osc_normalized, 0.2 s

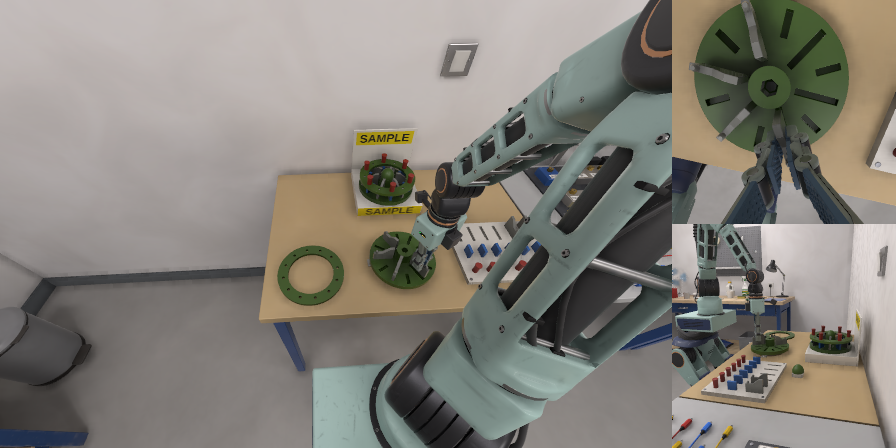R 348 -117 876, 0 0 -100, 49 -87 0, 7. Base. Camera -3 130 1463, 65 -4 -76, -6 -100 0

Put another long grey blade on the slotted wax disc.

[0.001, 0.000, -0.037, 0.000, 0.000, 0.000, 1.00, 0.000, 0.000, 0.000]
